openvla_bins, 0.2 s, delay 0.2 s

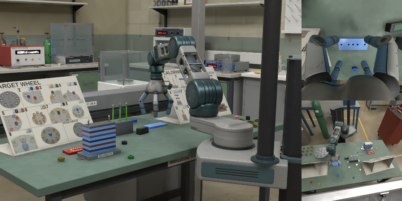R 26 54 2151, -1 99 16, -100 -1 4, 100, tips 0 -59 158, 59 0 158, 0 59 158, -59 0 158. Base. Camera 1342, 1 -99 -16

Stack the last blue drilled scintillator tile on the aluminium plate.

128 135 128 128 128 128 153 128 130 128 126 128 128 128 125 128 130 128 128 128 128 128
